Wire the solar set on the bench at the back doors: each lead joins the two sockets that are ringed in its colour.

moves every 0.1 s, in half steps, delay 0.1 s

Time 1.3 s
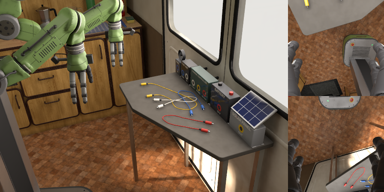C530 R437626489500600500498500600126t518426647i518574647m482574647r482426647e377591449 L460638587500600500502500400126t518574647i518426647m482426647r482574647e393596556

R498500500 L498498500
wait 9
B502502503
B508508509
B517516519
R503500505 L503504505 B526524528
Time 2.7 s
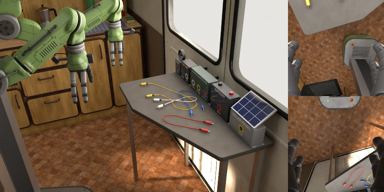C530 R438625491500600500497500600126t518426647i518574647m482574647r482426647e382591453 L460637590500600501504501400126t518574647i518426647m482426647r482574647e394596560

B532531536
B538537542
B542542548
B545545551
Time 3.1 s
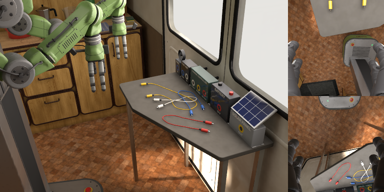C530 R453626516500600500485500599126t518426647i518574647m482574647r482426647e402591472 L464638616500600500515500401126t518574647i518426647m482426647r482574647e402596580

B546547553
B546547553
B544545552
B541542548
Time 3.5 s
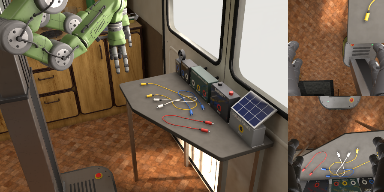C530 R468626552500600500470500595126t518426647i518574647m482574647r482426647e425591500 L463638653500600500530500405126t518574647i518426647m482426647r482574647e407596607

B538537544
B533531537
B525524529
B517517520
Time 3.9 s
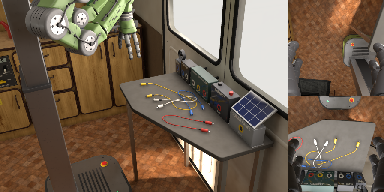C530 R476626583500600499458500591126t518426647i518574647m482574647r482426647e438591522 L457638682500600500542500409126t518574647i518426647m482426647r482574647e408596626

B509509511
hold
hold
hold
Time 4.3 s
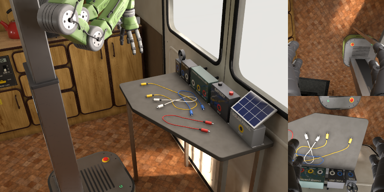C530 R476625589500600500455500590126t518426647i518574647m482574647r482426647e440591526 L455638687500600500545500411126t518574647i518426647m482426647r482574647e408596629

hold
hold
hold
hold
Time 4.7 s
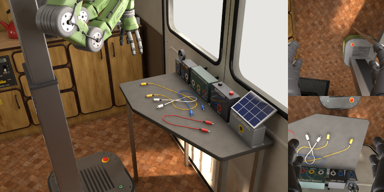C530 R477626588500600500455500590126t518426647i518574647m482574647r482426647e440591526 L455638687500600500545500411126t518574647i518426647m482426647r482574647e408596630

hold
hold
R510504485500474500500t500503500i500498500m500498500r500502500
R526510478500450500500t500508500i500492500m500492500r500508500e498508500
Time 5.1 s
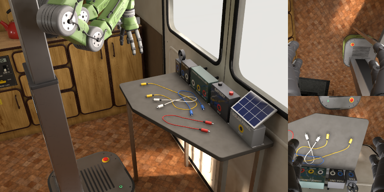C530 R477626588500600500453500588126t518426647i518574647m482574647r482426647e440590526 L455638687500600500545500411126t518574647i518426647m482426647r482574647e408596630

R532514477500440500500t500512500i500488500m500488500r500512500e498514500 Le502500500
R534514477500438500500t500510500i500489500m500489500r500511500e500512502 Le500496500
R534512477500436498500t500508500i500489500m500489500r500511500e500506502 Le500494500
R532514477500436498500t500506500i500489500m500489500r500511500
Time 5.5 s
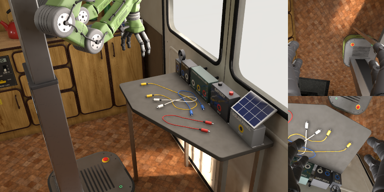C530 R484629583499600500419500559106t518439647i518561647m482561647r482439647e440593526 L455638687500600500545500411126t518574647i518426647m482426647r482574647e408595630

R534512477500436500500t500505500i500489500m500489500r500511500
R534512479500436500500t500505500i500489500m500489500r500511500
R535514481500436498500t500507500i500489496m500489496r500511496
R535512483500438498500t500508500i500489492m500489492r500511492
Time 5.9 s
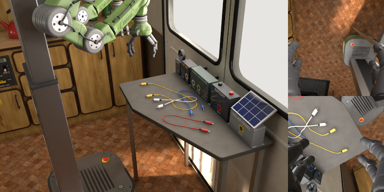C530 R492632579499600500401499514085t518446647i518547647m482547647r482453647e440592527 L455638687500600500545500411126t518574647i518426647m482426647r482574647e408595630

R535512483500438500500t500509500i500488486m500488486r500512486
R535512483500436498500t500509495i500489487m500489487r500511487
R535512485500436498500t500509492i500490492m500490492r500510492
R532514487500436498500t500509489i500497497m500497497r500503497
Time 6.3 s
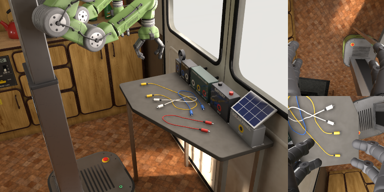C530 R500635576500600500406500467057t518458644i518531632m482531632r482469632e443591529 L455638687500600500545500411126t518574647i518426647m482426647r482574647e408595630

R532514487500436500500t500511488i500497499m500497499r500503499
R532512487500436500500t500510491i500496499m500496499r500504499
R534512489500438498500t500508496
R532512491502438498500t500501502i500495498m500495498r500505498
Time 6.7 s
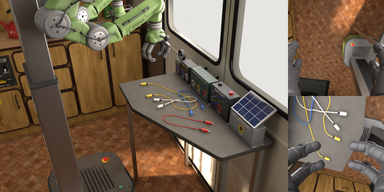C530 R508638574499600500431499427039t518471631i518527631m482527631r482473631e446590531 L455638687500600500545500411126t518574647i518426647m482426647r482574647e408595630

R530512491500436498500t500506500i500483493m500483493r500517493
R530512493500436498500t500498499i500500501m500500501r500500501
R528512492500440500500t500502498i500503502m500503502r500497502
R521510493500448500500i500509503m500509503r500491503
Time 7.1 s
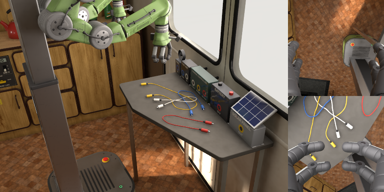C530 R515641572499600500473500404029t518474631i518519628m482519628r482481628e450590533 L455638687500600500545500411126t518574647i518426647m482426647r482574647e408595630

R513506496500470498500i500504501m500504501r500496501
R502500498500490498500
hold
hold
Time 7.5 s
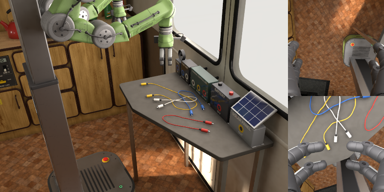C530 R517642572500600499491499400033t518475631i518525630m482525630r482475630e451589534 L455638687500600500545500411126t518574647i518426647m482426647r482574647e408595630

hold
hold
hold
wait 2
R498502498 L498502498
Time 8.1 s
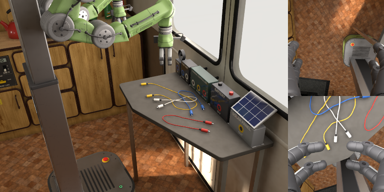C530 R517642572500600499491499400033t518475631i518525630m482525630r482475630e451589534 L455638687500600500545500411126t518574647i518426647m482426647r482574647e408595630

R498510498e502518500 L498510498e502512500
R498522498e502530500 L498522500e502526502
R498536498e500540500 L500536500e502538502
R498546500e500546500 L500546500e500544500
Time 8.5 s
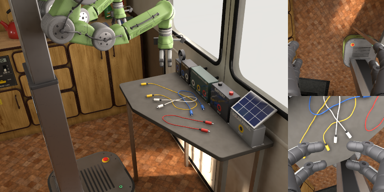C530 R517646571500600500491500400033t518475631i518525630m482525630r482475630e451595534 L455642687500600500545500411126t518574647i518426647m482426647r482574647e408600630

R498554500e500552500 L498554498e500550498
R498556498e500550500 L498554498e498552498
R498548498e500546500 L498546498e500548500
R498544498e500546500 L498544498e500546500
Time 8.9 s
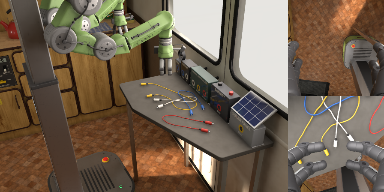C530 R517658571500600499491499400033t518475631i518525630m482525630r482475630e451606534 L456654687500600500545500411126t518574647i518426647m482426647r482574647e408611629

R498544500e502546500 L498546498e500546500
R498542500e502544500 L498544500e500544500
R498542498e502544500 L498542500e500544500
R500542498e502544500 L498540500e500544500
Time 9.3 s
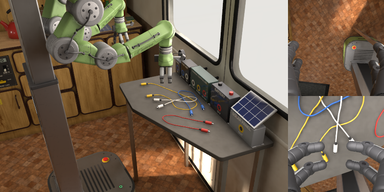C530 R517667572500600499491499400033t518475631i518525630m482525630r482475630e451616534 L455663687500600500545500411126t518574647i518426647m482426647r482574647e408621629

R498542498e502544500 L498542498e500544500
R498542500e500542500 L500542498e500544500
R498540500e502542500 L498538498e502542500
R498530500e502536500 L498528500e502536502
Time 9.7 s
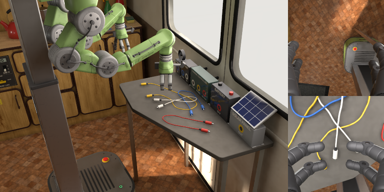C530 R517677571500600499491499400033t518475631i518525630m482525630r482475630e451625534 L455673687500600500545500411126t518574647i518426647m482426647r482574647e408630629

R498518498e502526500 L498518500e502524502
hold
hold
L498500498
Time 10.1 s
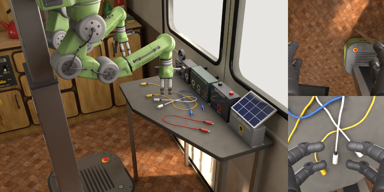C530 R517680571500600499491499400033t518475631i518525630m482525630r482475630e451628534 L455676687500600500545500411126t518574647i518426647m482426647r482574647e408633630

hold
hold
R489516502501504494500t500505500i500496500m500496500r500504500
R477534504500508488500t500504499i500497499m500497499r500503499e466542484 Le500498500
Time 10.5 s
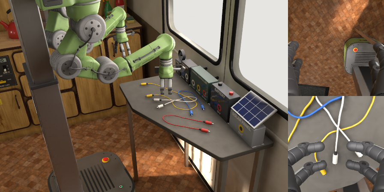C530 R516681572502600500490500401032t518476631i518524630m482524630r482476630e449629533 L455676687500600500545500411126t518574647i518426647m482426647r482574647e408633630

R469544503499510484500t500508497i500491496m500491496r500509496
R467546503499510482500t500499500i500499500m500499500r500501500
R477544502498506488500t500503499i500493498m500493498r500507498
R490540498499504494500t500498501i500501502m500501502r500499502
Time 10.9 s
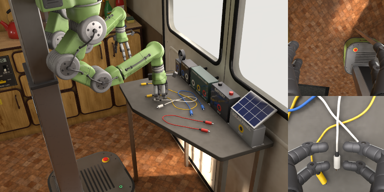C530 R511691572513599498484500401022t518480629i518519629m482519629r482481629e441638528 L455676687500600500545500411126t518574647i518426647m482426647r482574647e408633630

R498524500t500503501i500497502m500497502r500503502
R500512500t500503501i500497502m500497502r500503502
Rt500505501
R498502498t500504500i500495500m500495500r500505500
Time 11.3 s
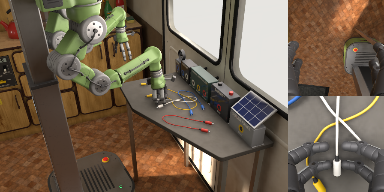C530 R511695573514599498482500402015t518484630i518515631m482515630r482485630e441639528 L455676687500600500545500411126t518574647i518426647m482426647r482574647e408633630

Rt500504500i500495500m500495500r500505500
Rt500503500i500495500m500500501r500500501
Rt500503500i500495500m500501500r500499500
Rt500504500i500495500
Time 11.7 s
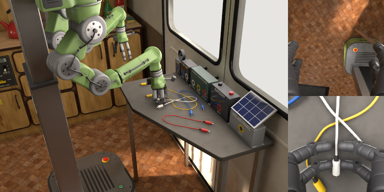C530 R511695573514599498483500402005t518488631i518509631m482514630r482486631e441639528 L455676687500600500545500411126t518574647i518426647m482426647r482574647e408633630

Rt500504500i500495500
Rt500504500i500495500
Rt500504500i500495500
Rt500505499i500494499
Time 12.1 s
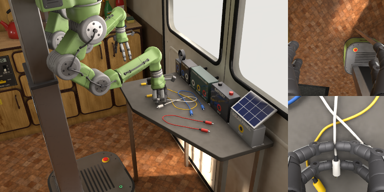C530 R511695573514599498482500402000t518491632i518506632m482514630r482486630e441639528 L455676687500600500545500411126t518574647i518426647m482426647r482574647e408633630

Rt500501498i500498498
Rt500506495i500490493m500492497r500508497
R500498500t500512491i500482486m500484491r500516491
R507480509501506504500t500518487i500474479m500476484r500524484
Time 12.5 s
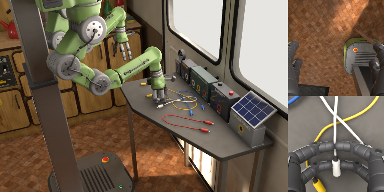C530 R511695573514599498482500402000t518492631i518506631m482512629r482487630e441639528 L455676687500600500545500411126t518574647i518426647m482426647r482574647e408633630

R515464521501516506500t500520485i500471475m500474481r500526481
R520466526501536506500t500519484
R522478526501554504500t500519484r500526481
R519488523502564502500
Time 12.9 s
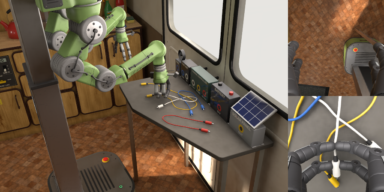C530 R515689578509600496458500409000t518493631i518506631m482511629r482488629e449637534 L455676687500600500545500411126t518574647i518426647m482426647r482574647e408633630

R515494521502566502500
R513496518502566502500
R515496521502566500500
R513498522502566500500i500471474
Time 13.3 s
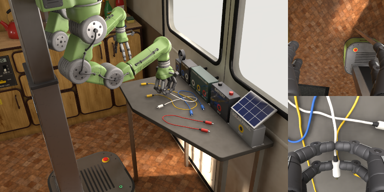C530 R518688583505600494420500440000t518493631i518506631m482511629r482488629e455638539 L455676687500600500545500411126t518574647i518426647m482426647r482574647e408633630

R511498522502564500500
R508498524502564500500
R510496526502566500500
R510496526502566498500
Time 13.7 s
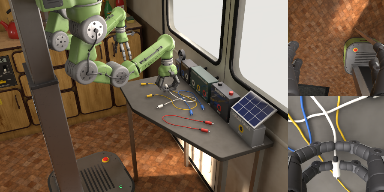C530 R520688588501600493401500485000t518493631i518506631m482511629r482488629e461639544 L455676687500600500545500411126t518574647i518426647m482426647r482574647e408633629

R510496528502566498500
R510498528502566500500
R511498530504564501500
R511496532504566499500
